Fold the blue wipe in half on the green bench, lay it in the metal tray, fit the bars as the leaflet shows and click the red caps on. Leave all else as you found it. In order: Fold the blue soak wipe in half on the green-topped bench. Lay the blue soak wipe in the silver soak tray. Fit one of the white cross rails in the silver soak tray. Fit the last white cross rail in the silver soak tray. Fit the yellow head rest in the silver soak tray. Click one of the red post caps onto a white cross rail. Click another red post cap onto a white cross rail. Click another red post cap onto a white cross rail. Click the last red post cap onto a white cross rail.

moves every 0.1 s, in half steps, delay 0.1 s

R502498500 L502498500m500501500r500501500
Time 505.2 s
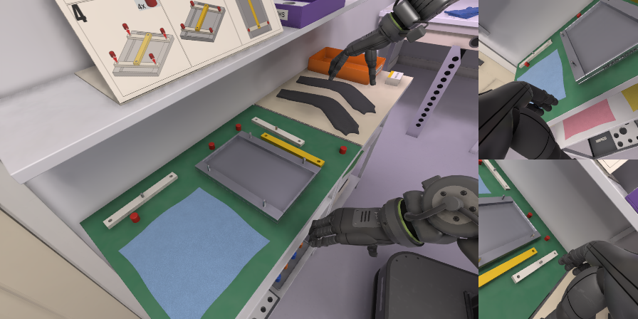C543 R569571395500600500410500544080t513490603i518589604m503590605r489590602l476588586e657523421 L541604302500600500590500456081t513510603i518411604m503410605r489410602l476412586e584560218

R499504494500494500500t500506501i500494501m500494500r500494500l500496502 L507498503500506500500t500494501i500506501m500506500r500506500l500504502
R492512485500486500500t500511501i500489501m500489500r500489500l500492504 L515500508500514500500t500489501i500511501m500511500r500511500l500508504
R479528467500470500500t500509502i500495501m500496500r500494500l500496502 L531504517500530500500t500485503i500508502m500506500r500506500l500505503
R464546449500452500500t501525501i500488501m500493500r500494500l500495502 L547506527500548500500t500498500i500501500m500501500r500501500l500498499
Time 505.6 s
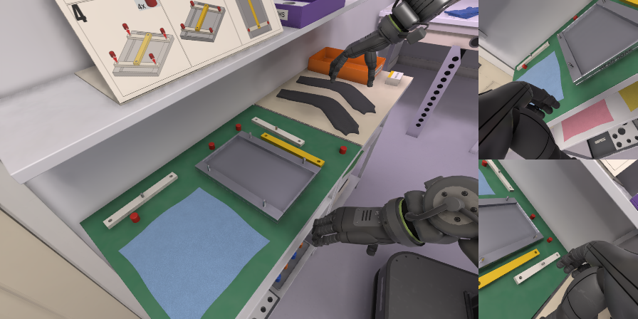C543 R568572393500600500409500540071t513497605i518581606m503582605r489582602l476583588e656524421 L543604303500600500588500452071t513503605i518419606m503418605r490418602l476417588e584560218

R453560430500436500500t500502500i500498500m500497500l500501500 L560508537500564500500t500499500i500502500m500503500r500503500l501500500
R445570421498428502500t500512500i500493501m500495500l500498501e441552487 L569510542500574500500t500484499i500509500m500506500r500503500l500503502
R443574416498422502500t501526494i500485499m500490499e434558480 L571512544502578500500t500501499i500500499m500502500r500502500l500502501
R440574414498420502500t500493499i500502499m500499500 L574512545502580500500t500494500i500502500m500503500r500501500l500502501
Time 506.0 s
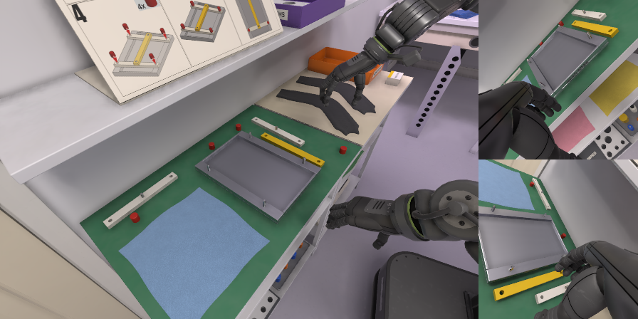C543 R560582382501600500400501506054t513509606i518575606m503578605r490579602l476581589e649530420 L552605308500600499565500424056t513493605i518425606m503422605r490421602l477419589e585561217

R440576414498420502500m500502500 L576512545502580500500t500508499i500497499m500499500
R440576414498420502500 L576510545502580500500i500499500
R440576414498420502500 L576510545500580500500
R440576414498420502500 L574510545500580498500
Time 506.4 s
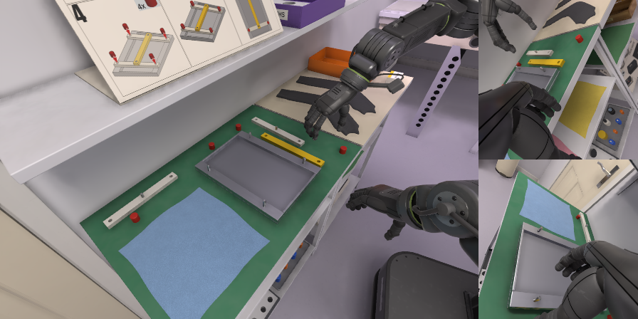C543 R549595368501600501408502462062t513502605i518577605m503578605r490578602l476580590e637541414 L564608316499600500525500403063t513498604i518422605m503422605r490421602l477420590e584562219

R443574418498424502500 L574510545500578498500e467506548
R445568421498430502500 L572510546502576498500t500501500e466508554
R460554437498444502500 L563508539502566500500e469506551
R475536455498460502500 L549508529502550500500
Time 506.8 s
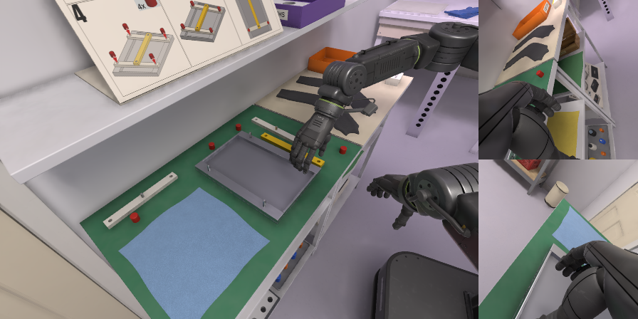C543 R539607355501600501432501427064t513501605i518578605m503578605r490578602l476580590e624557401 L575609323500600500482500402065t513499604i518422605m503422605r490421602l477420590e579563226

R488520476498478502500 L533504517500532500500
hold
hold
hold
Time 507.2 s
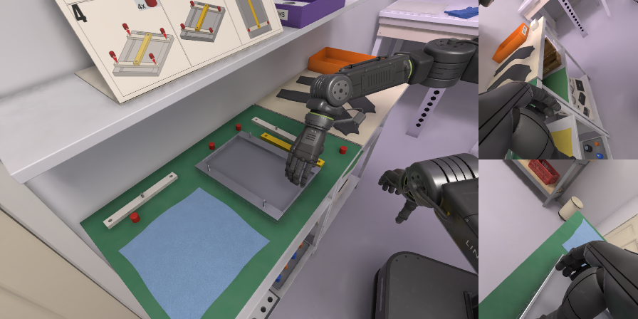C543 R537610351501600500442500418064t513501605i518578605m503578605r490578602l476580590e619563391 L580610326500600500464500407065t513500604i518422605m503422605r490421602l477420590e576564231

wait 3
R506498501 L505498503
R506496501
hold
L504498501
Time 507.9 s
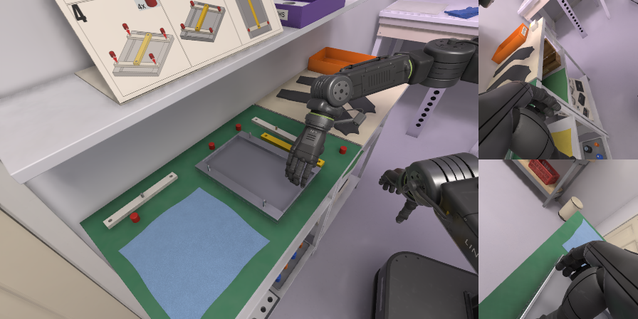C543 R537610351500600500442500418064t513501605i518578605m503578605r490578602l476580590e619563392 L580610326500600500464500407065t513500604i518422605m503422605r490421602l477420590e576564232

hold
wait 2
B501502499
B504508497
B509516494
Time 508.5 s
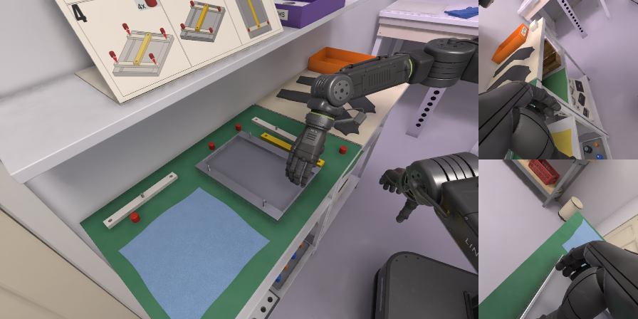C543 R537610351500600500442500419064t513501605i518578605m503578605r490578602l476580590e619563392 L580610326500600500464500407065t513500604i518422605m503422605r490421602l477420590e575564232

B514524492
B518531489
B522538486
B525544484
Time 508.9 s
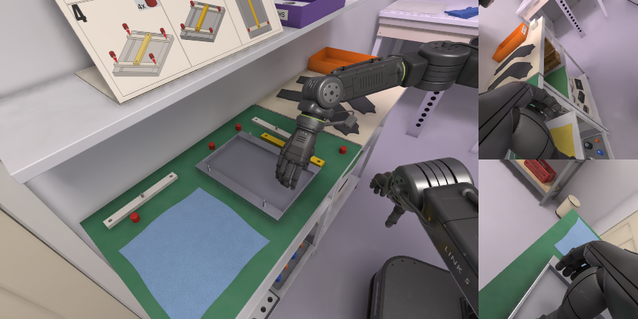C543 R529610348500600500440500420064t513501605i518578605m503578605r490578602l476580590e612563387 L572610323500600500462500408065t513500604i518422605m503422605r490421602l477420590e565564228

B529549482
B531554480
B533558479
B535560478
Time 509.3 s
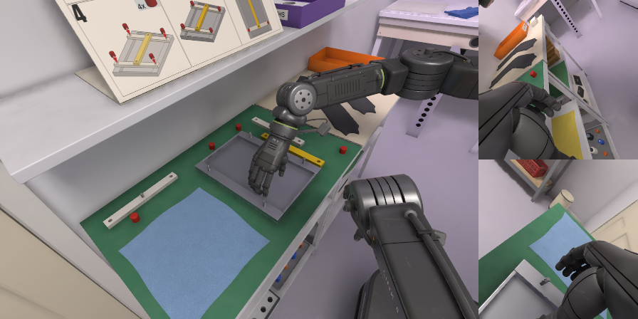C543 R512610343500600500436500423064t513501605i518578605m503578605r490578602l476580590e597563378 L553610316500600500457500410065t513500604i518422605m503422605r490421602l477420590e541564222

B536561478
B536562478
B536561478
B535559478
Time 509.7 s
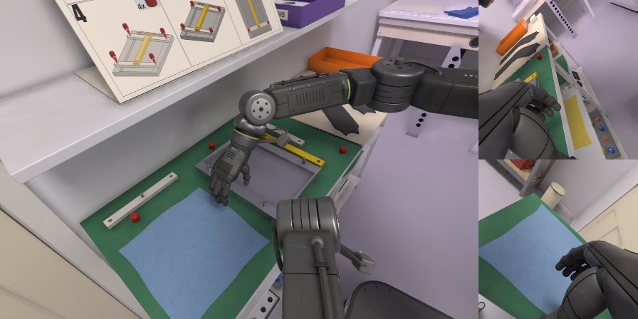C543 R489610338500600500431500427064t513501605i518578605m503578605r490578602l476580590e576563367 L529610308500600500451500413065t513500604i518422605m503422605r490421602l477420590e510564215

B533556479
R506498501 B531553480
B528548482
B524543485
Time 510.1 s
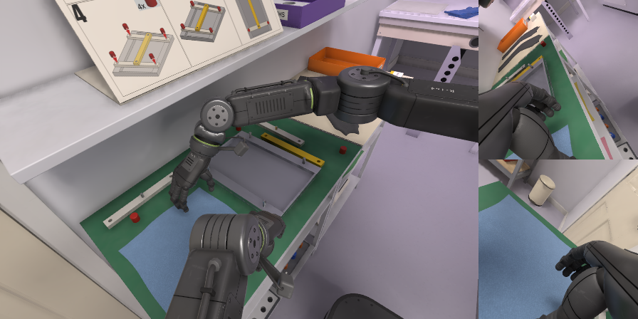C543 R467610335500600500427500432064t513501605i518578605m503578605r490578602l476580590e557563359 L505610302500600500446500416065t513500604i518422605m503422605r490421602l477420590e481564211

B521537487
B517530489
B513522492
B508514495
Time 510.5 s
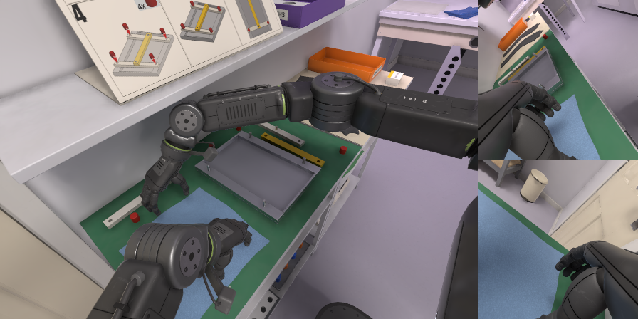C543 R453610333501600500424500435064t513501605i518578605m503578605r490578602l476580590e544563354 L490610299500600500442500418065t513500604i518422605m503422605r490421602l477420590e462564209

hold
hold
hold
hold
